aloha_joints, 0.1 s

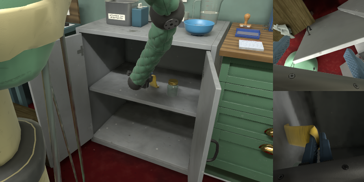R joints 35 37 -86 42 -33 -59 56, 777 -683 576, 68 -70 -21, 15 -15 98, 6. L joints 55 7 -57 69 47 -98 48, 883 -82 938, 0 0 -100, 0 -100 0, 110. Torso joints 850. Camera -367 -189 1158, 82 -29 -49, -33 -94 0
[0.953, 0.119, -1.000, 1.208, 0.816, -1.719, 0.846, 1.00, 0.603, 0.651, -1.507, 0.737, -0.569, -1.033, 0.970, 0.06, 0.850]

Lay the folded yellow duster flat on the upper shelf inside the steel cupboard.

[0.953, 0.118, -1.001, 1.207, 0.815, -1.718, 0.845, 1.00, 0.578, 0.663, -1.500, 0.797, -0.524, -1.026, 0.936, 0.07, 0.850]
